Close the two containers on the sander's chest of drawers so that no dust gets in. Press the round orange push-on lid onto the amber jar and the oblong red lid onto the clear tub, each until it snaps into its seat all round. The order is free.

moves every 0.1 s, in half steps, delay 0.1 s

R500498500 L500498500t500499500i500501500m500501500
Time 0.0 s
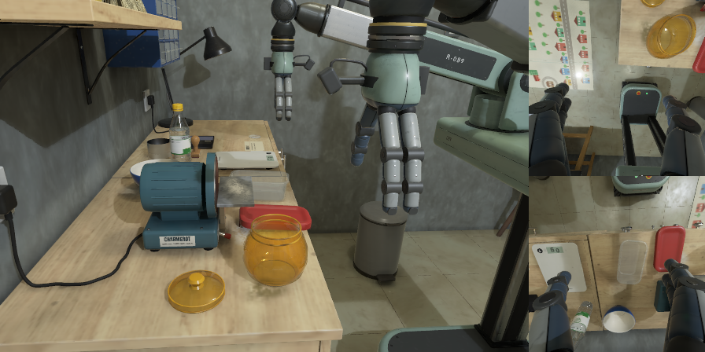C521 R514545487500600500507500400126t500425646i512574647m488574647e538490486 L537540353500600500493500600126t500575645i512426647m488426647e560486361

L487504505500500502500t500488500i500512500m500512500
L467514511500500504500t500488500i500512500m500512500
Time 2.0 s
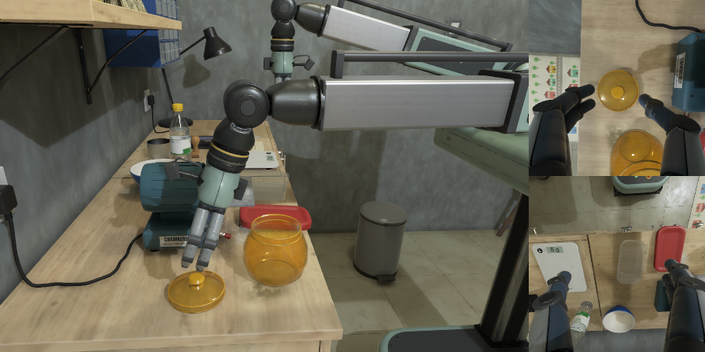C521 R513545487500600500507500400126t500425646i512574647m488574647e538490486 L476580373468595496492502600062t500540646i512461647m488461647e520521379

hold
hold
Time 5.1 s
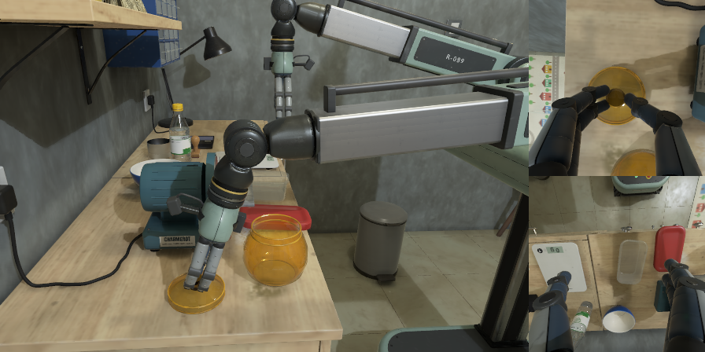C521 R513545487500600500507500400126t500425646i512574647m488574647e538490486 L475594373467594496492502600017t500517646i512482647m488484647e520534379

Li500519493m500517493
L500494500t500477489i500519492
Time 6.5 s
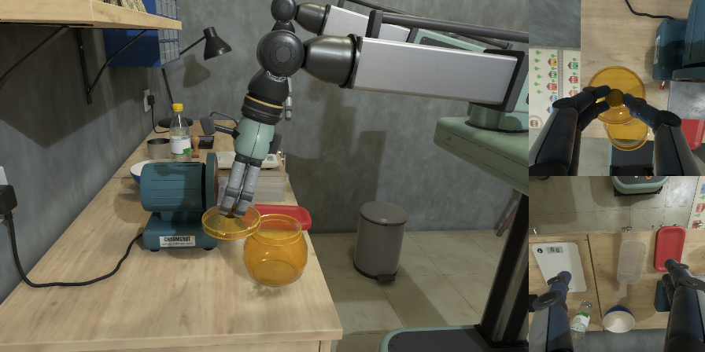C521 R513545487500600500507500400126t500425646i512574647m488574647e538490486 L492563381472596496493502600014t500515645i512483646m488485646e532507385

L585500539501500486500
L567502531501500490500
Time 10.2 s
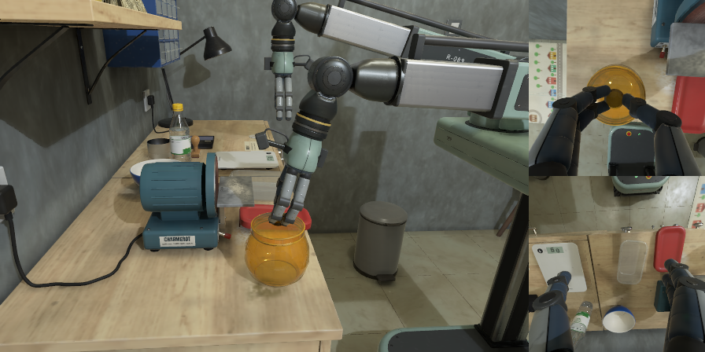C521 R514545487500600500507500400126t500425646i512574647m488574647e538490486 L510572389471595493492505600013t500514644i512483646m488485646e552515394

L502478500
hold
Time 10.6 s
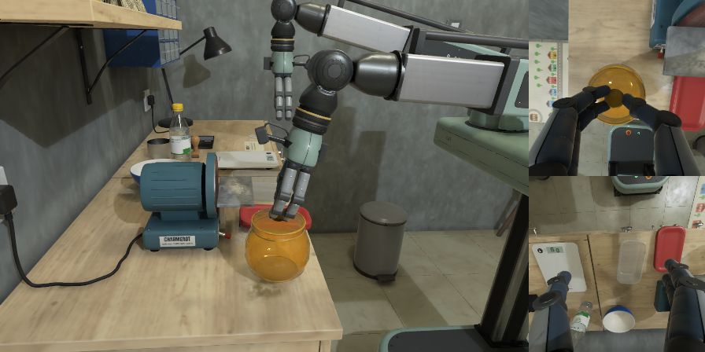C521 R513545487500600500507500400126t500425646i512574647m488574647e538490486 L510570389471595493492505600014t500515644i512483646m488485646e552513394

hold
L500498500
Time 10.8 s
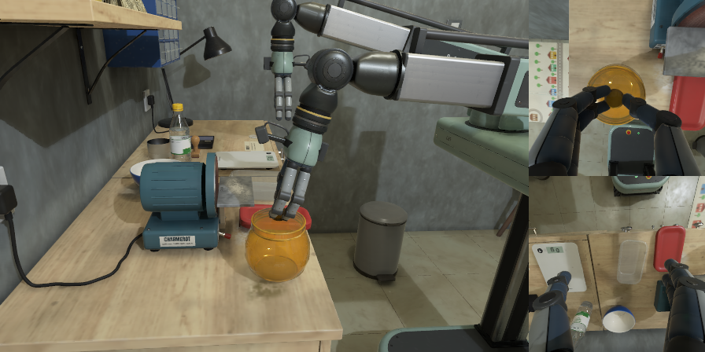C521 R513545487500600500507500400126t500425646i512574647m488574647e538490486 L510569389471595493492505600014t500515644i512483646m488485646e552513394

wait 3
L500498502
hold
hold
L500500500
L500508500
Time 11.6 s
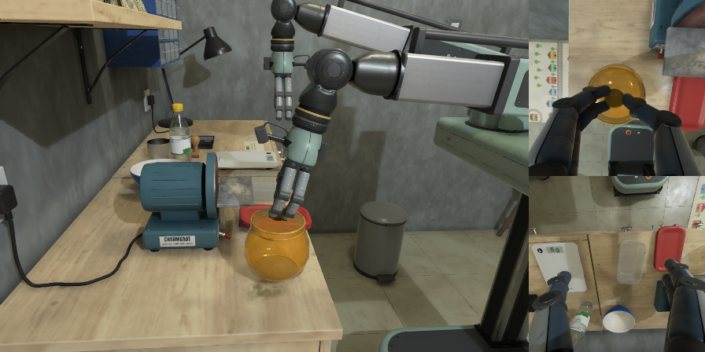C521 R513545487500600500507500400126t500425646i512574647m488574647e538490486 L510569389471595493492505600014t500515644i512483646m488485646e552513394

L500516500
L502516500
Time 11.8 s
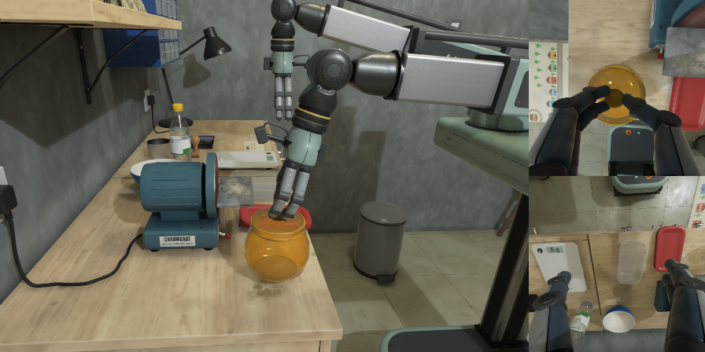C521 R513545487500600500507500400126t500425646i512574647m488574647e538490486 L509570389471595493492505600014t500515644i512483646m488485646e552513394

hold
hold
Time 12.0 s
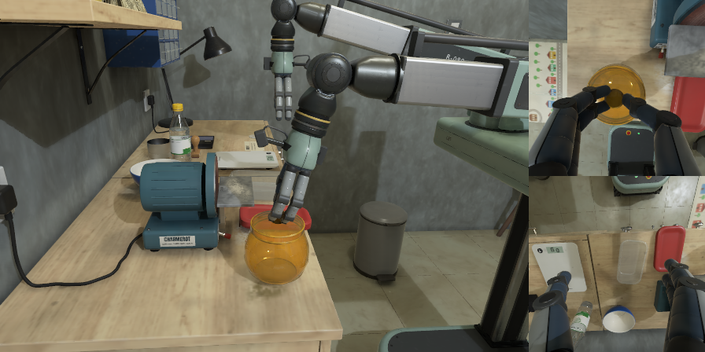C521 R513545487500600500507500400126t500425646i512574647m488574647e538490486 L509571389471595493492505600014t500515644i512483646m488485646e552514394

hold
Lt500478489i500519492m500518493
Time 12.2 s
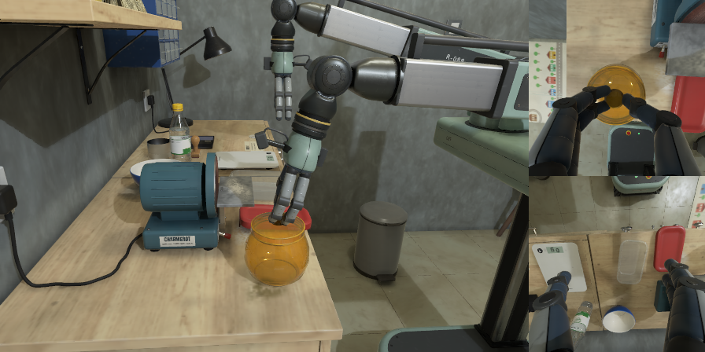C521 R513545487500600500507500400126t500425646i512574647m488574647e538490486 L510572389471595493492505600015t500516645i512483647m488484646e552515395

Lt500492497i500507498m500506498
Lt500501500i500499500m500499500
Lt500503500i500497500m500497500
Lt500504500i500495500m500495500
Lt500518500i500484499m500483500
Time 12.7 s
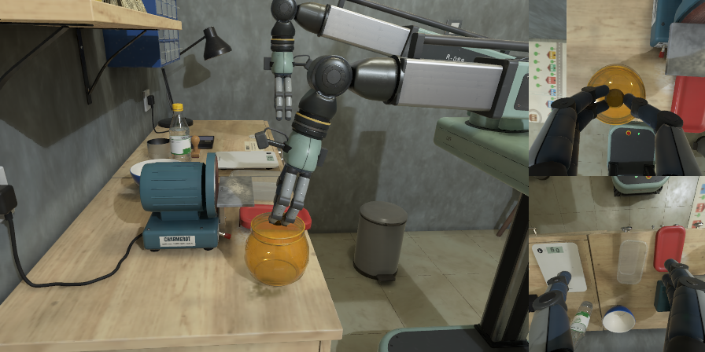C521 R513545487500600500507500400126t500425646i512574647m488574647e538490486 L510572389471595493492505600018t500517645i512481647m488483646e552515395

Lt500527500i500473499m500474500
Lt500521500i500480500m500480500
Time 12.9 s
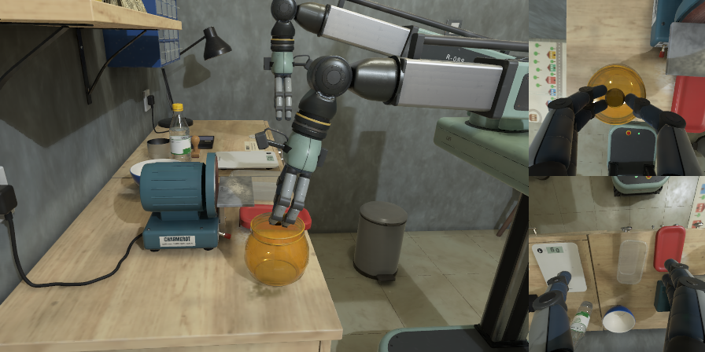C521 R513545487500600500507500400126t500425646i512574647m488574647e538490486 L510572389471595493492505600038t500528645i512472647m488473646e552515394

Lt500511500i500490500
hold
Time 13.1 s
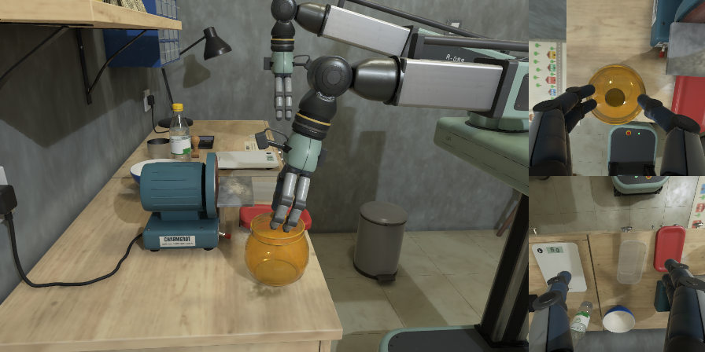C521 R513545487500600500507500400126t500425646i512574647m488574647e538490486 L510572389471595493492505600064t500541645i512459647m488461647e552515394

hold
hold
hold
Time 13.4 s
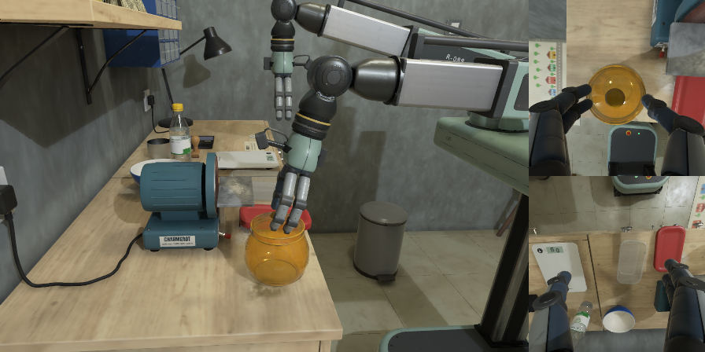C521 R513545487500600500507500400126t500425646i512574647m488574647e538490486 L510572389471595493492505600069t500544645i512457647m488457646e552515394

hold
L500496500
L500476500
L500450500
L504416500
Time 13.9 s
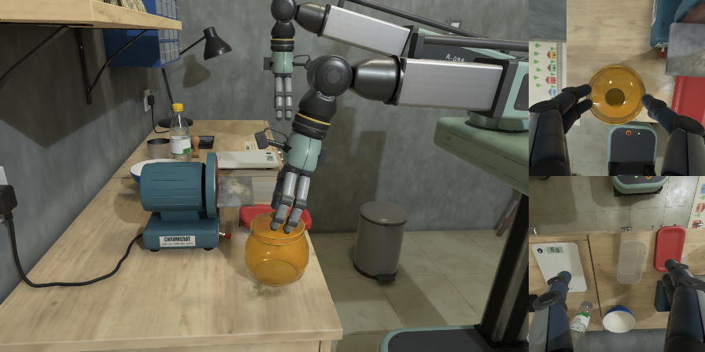C521 R513545487500600500507500400126t500425646i512574647m488574647e538490486 L510571389471595493492505600069t500544645i512457647m488457646e552514394

L508392499
L514376499
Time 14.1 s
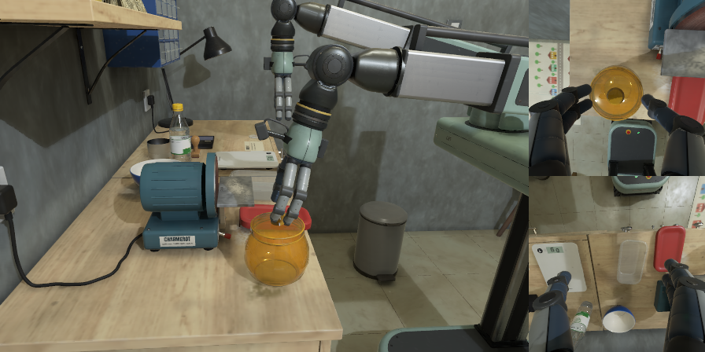C521 R513545487500600500507500400126t500425646i512574647m488574647e538490486 L510566389471595493492505600069t500544645i512457647m488457646e552510395

L518374500
L520390502
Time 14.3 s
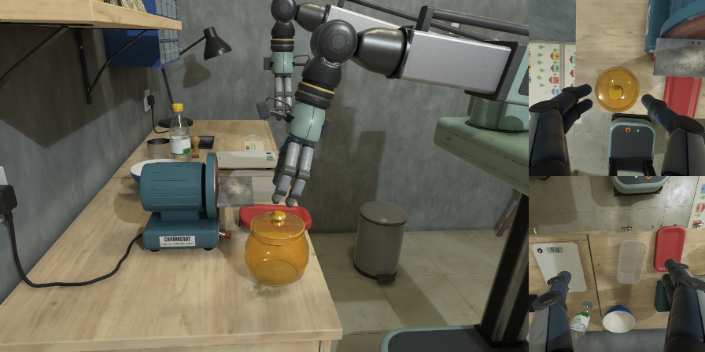C521 R513545487500600500507500400126t500425646i512574647m488574647e538490486 L511555389471595493492505600069t500544645i512457647m488457646e554499394

L518412502
L512444501
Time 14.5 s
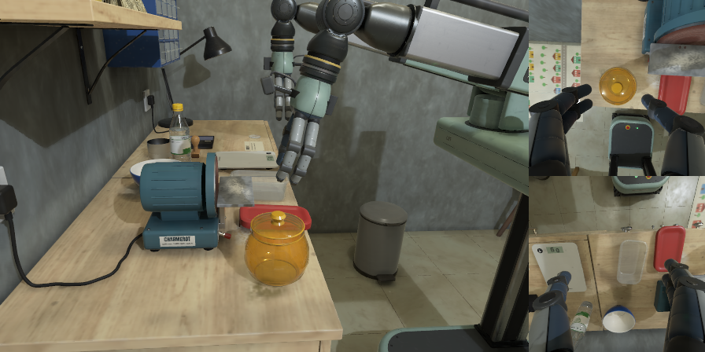C521 R513545487500600500507500400126t500425646i512574647m488574647e538490486 L512548389471595493492505600069t500544645i512457647m488457646e554495394

hold
hold
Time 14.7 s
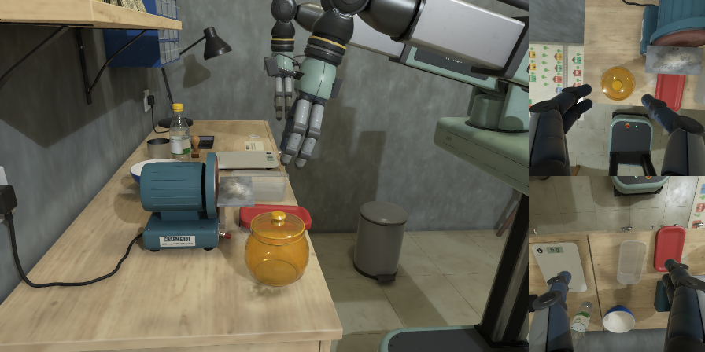C521 R513545487500600500507500400126t500425646i512574647m488574647e538490486 L513542390471595493492505600069t500544645i512457647m488457646e555490395

L500494500
hold
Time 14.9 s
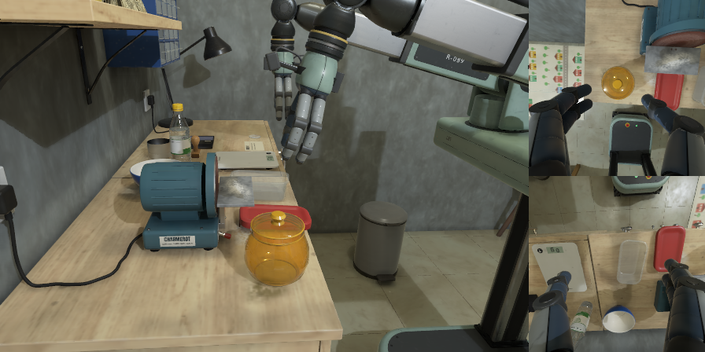C521 R513545487500600500507500400126t500425646i512574647m488574647e538490486 L513541389471595493492505600069t500544645i512457647m488457646e555489395

hold
R500518480
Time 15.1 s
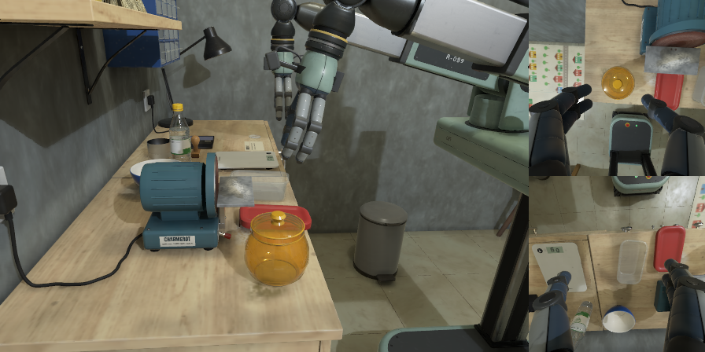C521 R513545487500600500507500400126t500425646i512574647m488574647e538490486 L513541389471595493492505600069t500544645i512457647m488457646e555489395

R498538458500500502500
R495564427500500504500
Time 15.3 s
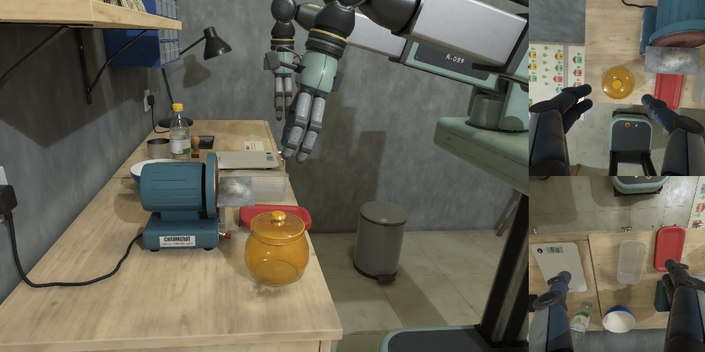C521 R513545487500600500507500400126t500425646i512574647m488574647e538490486 L513541390471595493492505600069t500544645i512457647m488457646e555489395

R493580405
R493590389500500504500
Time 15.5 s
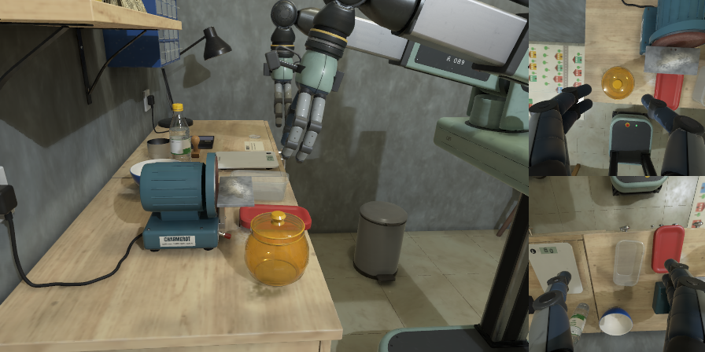C521 R513550482499600500507500400126t500425646i512574647m488574647e538494482 L513541390471595493492505600069t500544645i512457647m488457646e555489395

R494592381499500506500
R492592377499500506500
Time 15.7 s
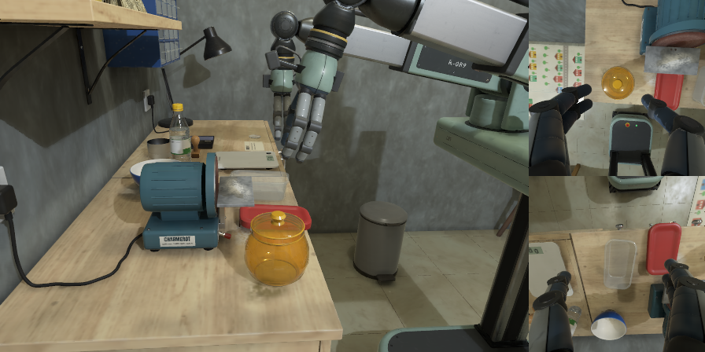C521 R512557474499600500507500400126t500425646i512574647m488574647e538500476 L513541390471595493492505600069t500544645i512457647m488457646e555489395

R492590375499500506500
R493586373499500506500
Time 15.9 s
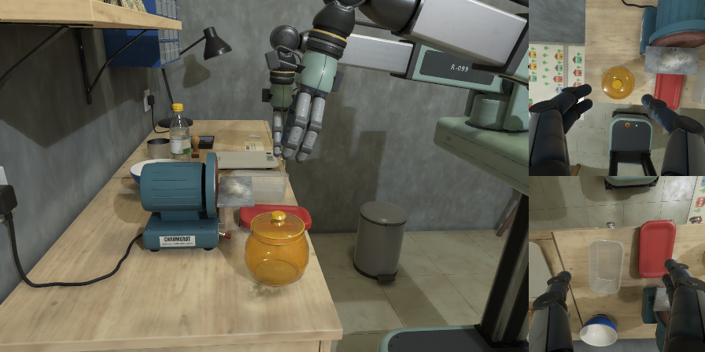C521 R512564464497600500507500400126t500425646i512574647m488574647e538506468 L513541390471595493492505600069t500544645i512457647m488457646e555489395

R492580377
R495566393497500506500
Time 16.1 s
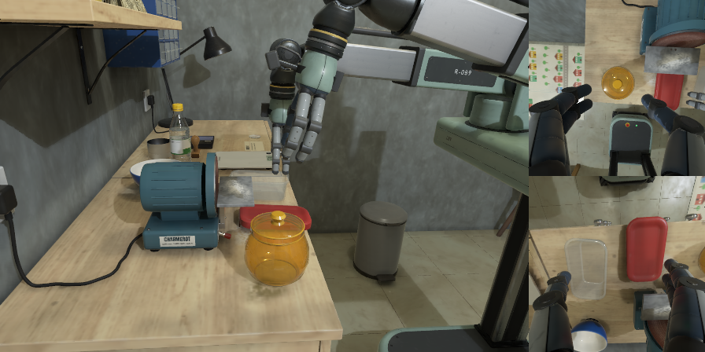C521 R511573452495600500507501400126t500425646i512574647m488574647e538514455 L513541390471595493492505600069t500544645i512457647m488457646e555489395

R494552415
R497532445
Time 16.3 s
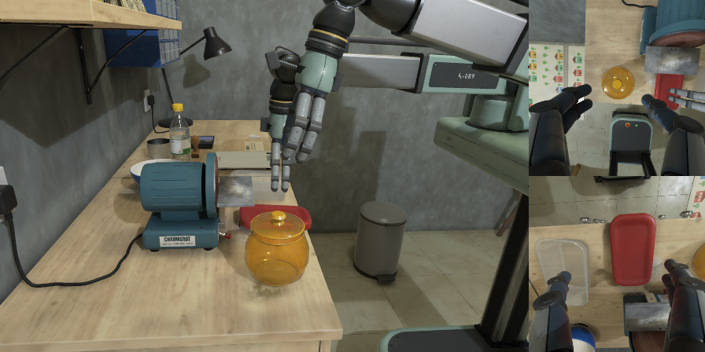C521 R510577445495600500507501400126t500425646i512574647m488574647e538517452 L513541389471595493492505600069t500544645i512457647m488457646e555489395

R499518470
R499506486
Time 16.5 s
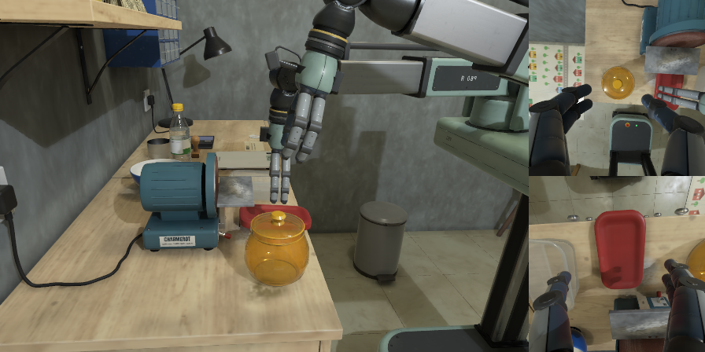C521 R510580440494600500507500400126t500425646i512574647m488574647e538519447 L513541389471595493492505600069t500544645i512457647m488457646e555489395

hold
R500500498
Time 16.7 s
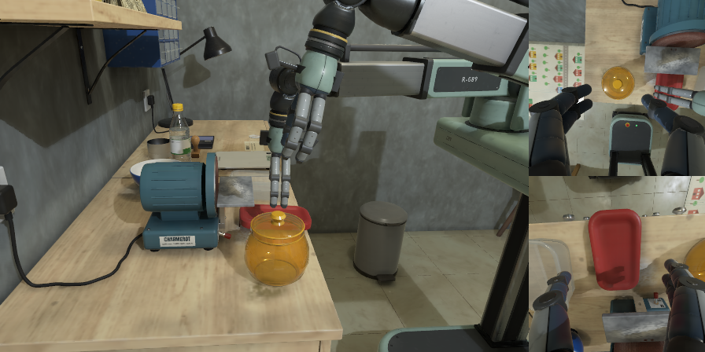C521 R510581438493600500507500400126t500425646i512574647m488574647e538520446 L513541389471595493492505600069t500544645i512457647m488457646e555489395

hold
hold
R500518500t500505500i500495500m500495500
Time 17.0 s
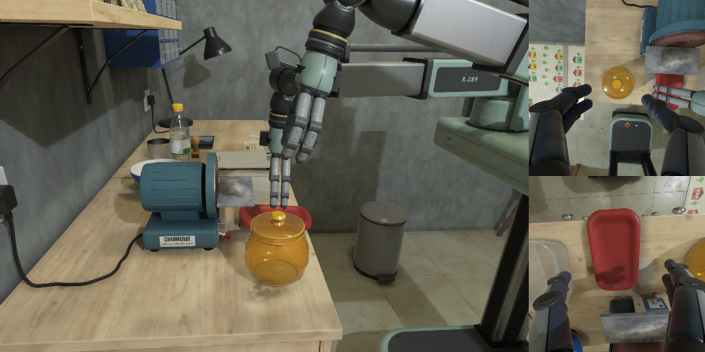C521 R510581438493600499507500400126t500425646i512574647m488574647e538520446 L513541389471595493492505600069t500544645i512457647m488457646e555489395

R500540500
R502566500t500504500i500496500m500496500
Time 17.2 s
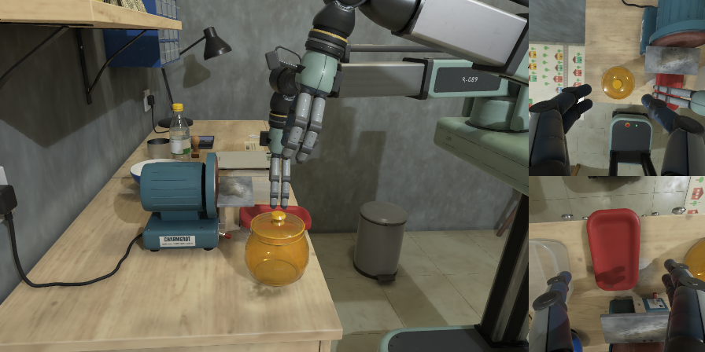C521 R510582438493600499507500400126t500426646i512572647m488572647e538521446 L513541389471595493492505600069t500544645i512457647m488457646e555489395

R502582500502500500500t500504500i500496500m500496500
R502580500i500496500m500496500
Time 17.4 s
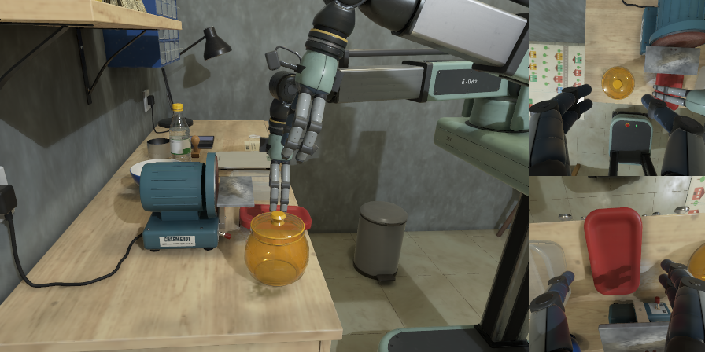C521 R510586438493600499507500400121t500430646i512568647m488568647e538524446 L513541389471595493492505600069t500544645i512457647m488457646e555489395

R500568500t500503500i500496500m500496500
R500544500t500503500i500496500m500496500
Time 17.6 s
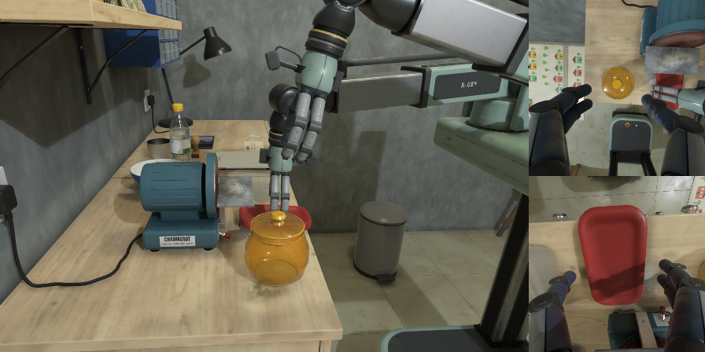C521 R510593438493600500507500400116t500433646i512566647m488566647e538530446 L513541389471595493492505600069t500544645i512457647m488457646e555489395

R500524500i500496500m500496500
Rt500503499i500497499m500497499
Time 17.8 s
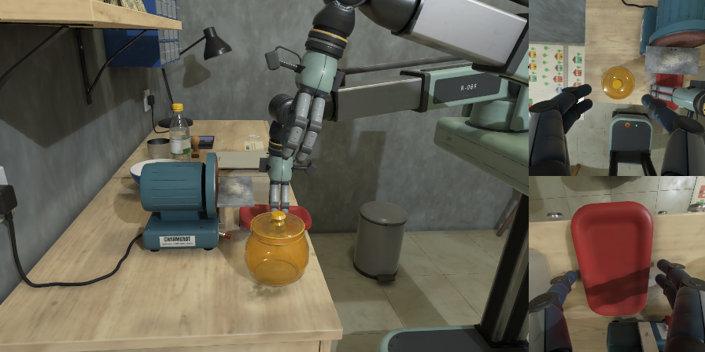C521 R510598438493600500507501400112t500434646i512563647m488563647e538534445 L513541389471595493492505600069t500544645i512457647m488457646e555489395

Rt500503499i500497499m500497499
Rt500503500i500496500m500496500
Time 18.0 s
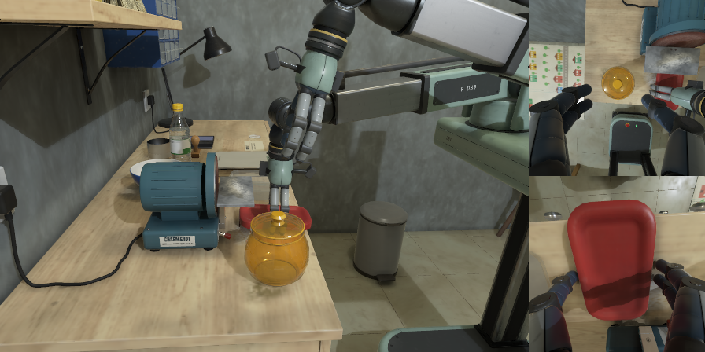C521 R510599438493600500507501400107t500436646i512560647m488560647e538535445 L513541389471595493492505600069t500544645i512457647m488457646e555489395

Rt500504500i500495500m500495500
Rt500504500i500495500m500495500
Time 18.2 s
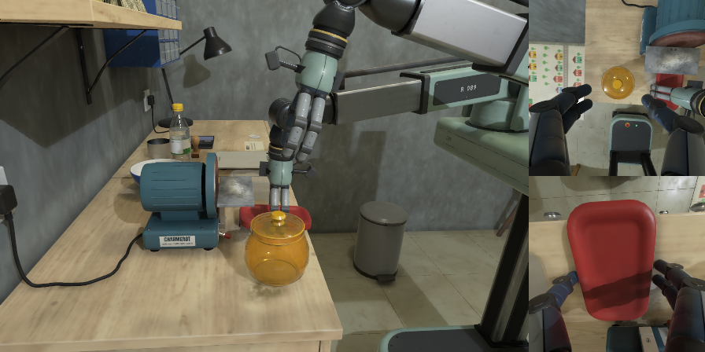C521 R510599438493600500507501400102t500439645i512558647m488558647e538535445 L513541389471595493492505600069t500544645i512457647m488457646e555489395

Rt500504500i500495500m500495500
Rt500503500i500495500m500495500
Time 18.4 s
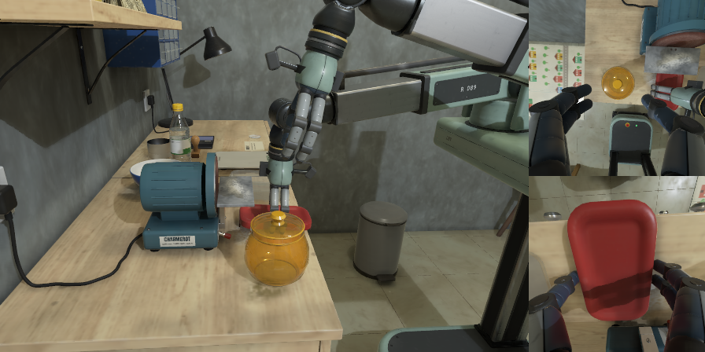C521 R510599438493600500507501400096t500441645i512554646m488555646e538535445 L513541389471595493492505600069t500544645i512457647m488457646e555489395

Rt500499500i500499500m500499500
Rt500512502i500490501m500490501
Rt500527500i500481500m500481500
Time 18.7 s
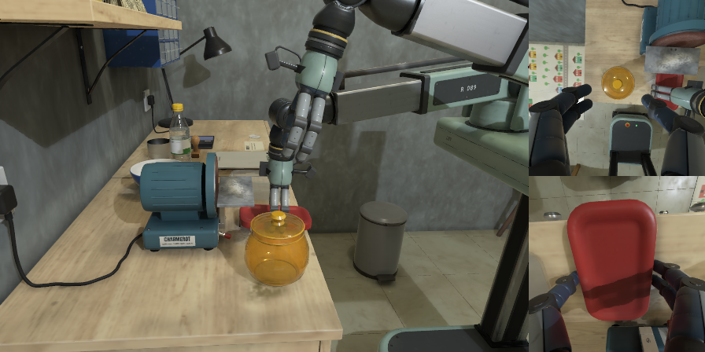C521 R510599438493600500507501400095t500441645i512553646m488553646e538535445 L513541389471595493492505600069t500544645i512457647m488457646e555489395

Rt500538497i500473499m500473499
hold
